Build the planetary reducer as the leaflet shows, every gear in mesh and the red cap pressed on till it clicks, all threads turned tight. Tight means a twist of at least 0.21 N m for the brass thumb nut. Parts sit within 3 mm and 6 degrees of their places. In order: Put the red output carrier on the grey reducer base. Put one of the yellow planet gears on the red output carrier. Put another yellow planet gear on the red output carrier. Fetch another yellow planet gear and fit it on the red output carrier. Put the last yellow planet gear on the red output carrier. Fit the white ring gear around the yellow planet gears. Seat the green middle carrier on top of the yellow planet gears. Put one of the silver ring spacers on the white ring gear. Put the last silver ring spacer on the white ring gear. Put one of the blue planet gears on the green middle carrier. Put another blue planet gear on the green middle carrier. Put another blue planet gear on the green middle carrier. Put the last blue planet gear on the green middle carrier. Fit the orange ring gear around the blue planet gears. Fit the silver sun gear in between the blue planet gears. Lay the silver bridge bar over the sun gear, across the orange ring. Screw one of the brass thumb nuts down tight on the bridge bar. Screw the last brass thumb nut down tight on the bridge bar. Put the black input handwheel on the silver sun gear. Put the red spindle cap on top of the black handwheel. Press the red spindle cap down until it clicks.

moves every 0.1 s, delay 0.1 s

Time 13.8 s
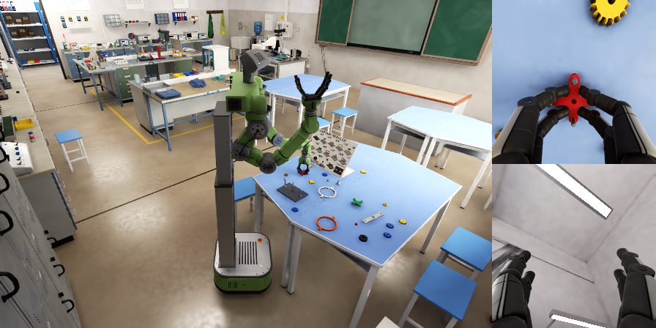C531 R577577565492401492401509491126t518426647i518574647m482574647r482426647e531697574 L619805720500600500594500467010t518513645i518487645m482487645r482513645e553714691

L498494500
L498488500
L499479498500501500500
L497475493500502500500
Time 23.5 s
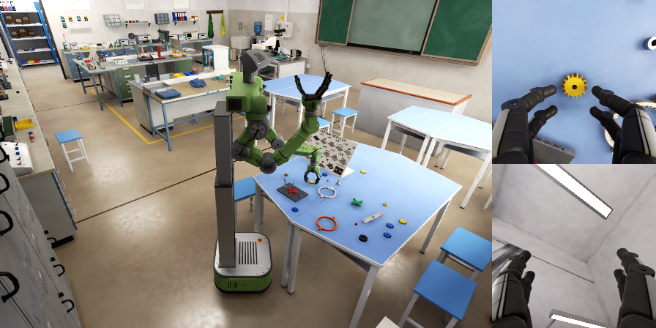C531 R577577565492401491401509491126t518426647i518574647m482574647r482426647e531697574 L628801683500600500593500464052t518534647i518466646m482466646r482534646e555715677

L499507500
L499507500
L499506500
L500503500
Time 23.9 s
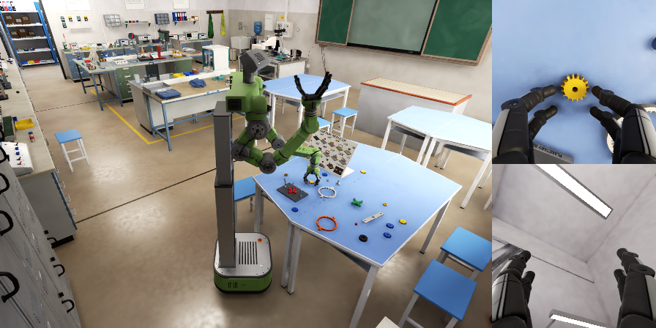C531 R577577565492401491401509491126t518426647i518574647m482574647r482426647e531697574 L628805683500600500594500465052t518534647i518466646m482466646r482534646e555715677

L500501500
hold
hold
Lt500494500i500505500m500505500r500495500
Lt500489500i500511500m500511500r500489500
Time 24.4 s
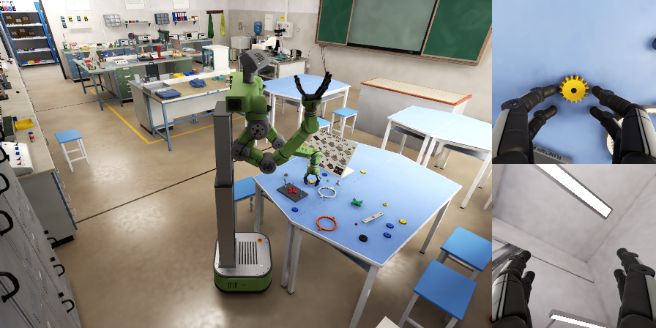C531 R577577565492401491401509491126t518426647i518574647m482574647r482426647e531697574 L629805683501600500594500465052t518534647i518466646m482465646r482534646e556714677

Lt500488500i500512500m500512500r500488500
Lt500495500i500506500m500511500r500494500
Lt500500499i500499500m500504500r500495500
Lt500496499i500503500r500499500
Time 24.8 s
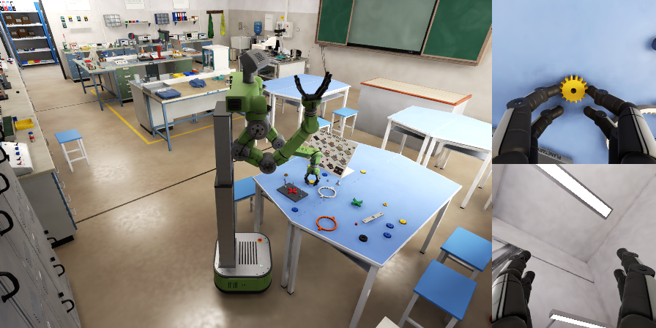C531 R577577565492401491401509491126t518426647i518574647m482574647r482426647e531697574 L629805683501600500594499465039t518526647i518471647m482477646r482524646e556714677

L498501500t500492498i500508498m500504498r500494498
Lt500489497i500512497m500508497r500491497
hold
Lt500491498m500504499
hold
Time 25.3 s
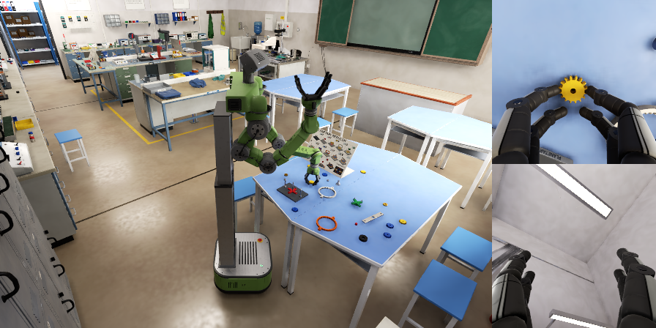C531 R577577565492401491401509491126t518426647i518574647m482574647r482426647e531697574 L629805683501600501594500465037t518525647i518472646m482483644r482516644e556714677

hold
L498495500
L498488499
L497478498500501500500
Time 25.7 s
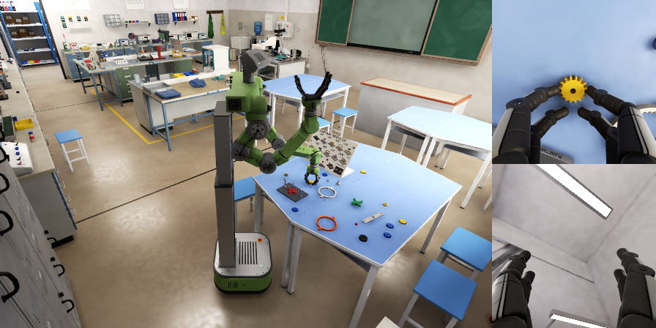C531 R577577565492401491401509491126t518426647i518574647m482574647r482426647e531697574 L628804683501600500594500465037t518525647i518472646m482485644r482514644e556715677

L493472496500502500500
L483468489500505500500
L472467481500508500500
L464468476500510501500
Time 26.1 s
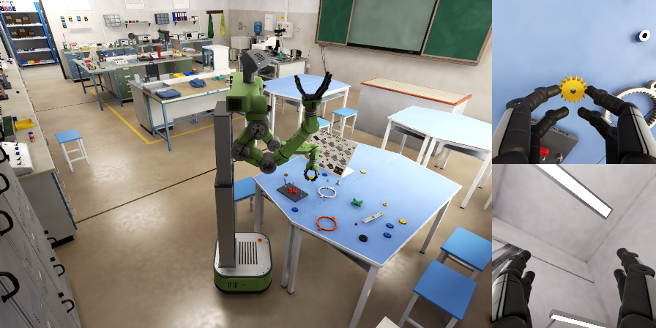C531 R577577565492401492401509491126t518426647i518574647m482574647r482426647e531697574 L624792679501600500592499460037t518525647i518472646m482485644r482514644e548717676

L461469473500511501500
L460469472500511501500
L460470473500512501500
L460473472500513501500
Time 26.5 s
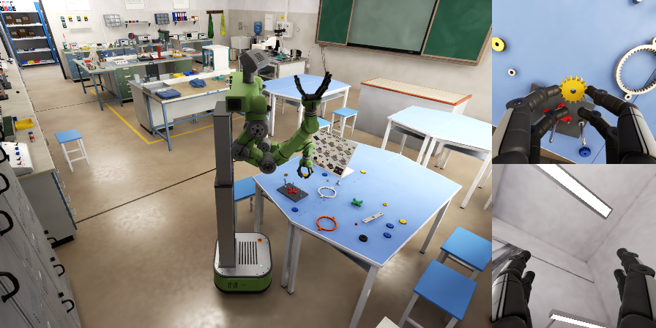C531 R577577565491401491401509491126t518426647i518574647m482574647r482426647e531697574 L608779668502600501584499446037t518525647i518472646m482485644r482514644e531719673

L459477471500514501500
L457488469500513502500
L455500467500512502500
L456511467500511501500
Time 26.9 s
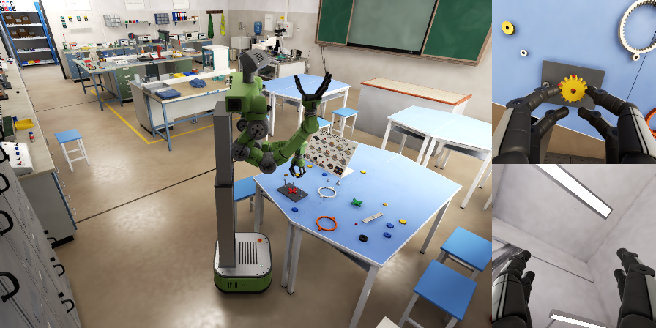C531 R577577565491401491401509491126t518426647i518574647m482574647r482426647e531697574 L591771656502600501573500431037t518525647i518472646m482485644r482514644e517719674

L461518470500509500500
L473526480500506501500
L487532490499504501500
L496536497
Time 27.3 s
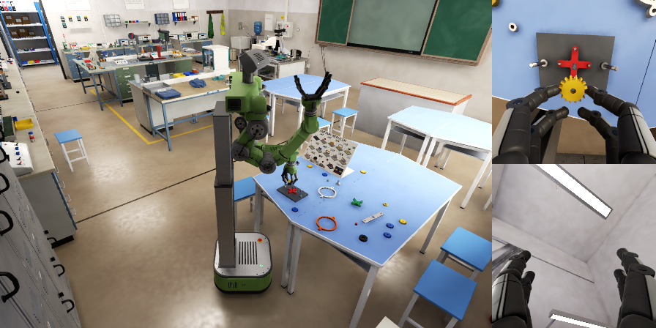C531 R577577565491401491401509491126t518426647i518574647m482574647r482426647e531697574 L577780645501600502565501424037t518525647i518472646m482485644r482514644e508720678

L499534500
L500527501
L499518500
L498509500
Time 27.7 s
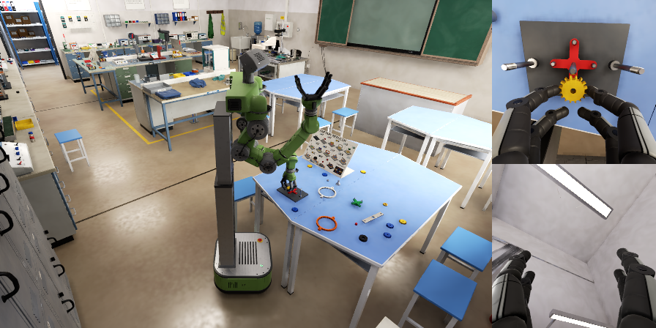C531 R577577565492401491401509491126t518426647i518574647m482574647r482426647e531697574 L577793645500600501564501423037t518525647i518472646m482485644r482514644e508722678

L499502500
hold
hold
L500501501
L500503502
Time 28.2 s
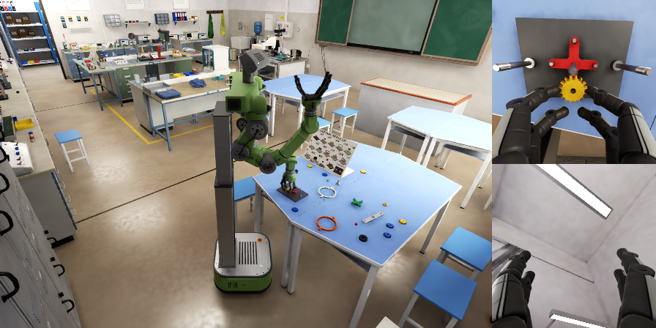C531 R577577565492401491401509491126t518426647i518574647m482574647r482426647e531697574 L577794645501600501564500423037t518525647i518472646m482485644r482514644e508722678

L500504502
L499506501
L499506500
L499506500
